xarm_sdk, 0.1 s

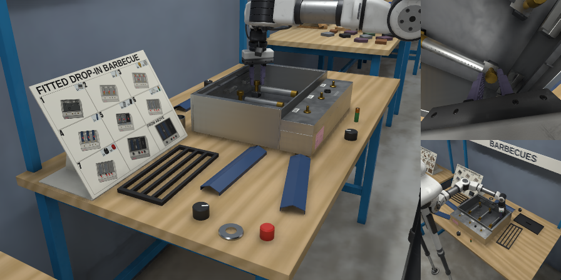R 760 -296 80, 0 0 -100, 78 63 0, 29. Base. Camera 149 1122 543, 46 -79 -42, -87 -49 -2
arm.set_servo_cartesian([760.1, -295.8, 79.8, 179.9, -0.2, 128.8])
arm.set_gripper_position(223)
base.move(0.0, 0.0, 0.0)

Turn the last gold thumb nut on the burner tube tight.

arm.set_servo_cartesian([760.1, -295.8, 79.7, 180.0, -0.2, 128.5])
arm.set_gripper_position(259)
base.move(-0.1, 0.1, 0.0)
